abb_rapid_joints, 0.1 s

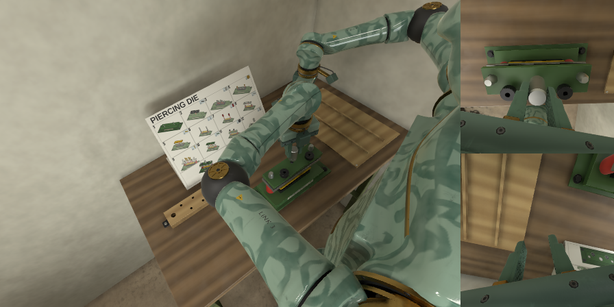R joints 88 66 -96 102 -124 95 -2, 445 -367 155, 0 0 -100, -19 98 0, 35. L joints 83 -10 -90 84 114 -111 100, 351 -134 173, 0 0 -100, -51 -86 0, 26. Torso joints 389. Base. Camera 156 298 779, 46 -41 -79, -77 -63 -12
T_ROB_R: MoveAbsJ [87.7,65.7,-95.5,102.4,-124.1,94.8,-1.9], vmax, fine, tool0;
T_ROB_R: g_MoveTo 34.9;
T_ROB_L: MoveAbsJ [83.1,-10.4,-90.0,84.4,114.2,-110.7,99.7], vmax, fine, tool0;
T_ROB_L: g_MoveTo 25.8;
Set_torso [389.0];
Set_base [0.0,0.0,0.0];

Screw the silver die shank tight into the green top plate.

T_ROB_L: MoveAbsJ [82.2,-10.3,-90.4,84.2,113.1,-110.2,99.2], vmax, fine, tool0;
T_ROB_L: g_MoveTo 0.0;
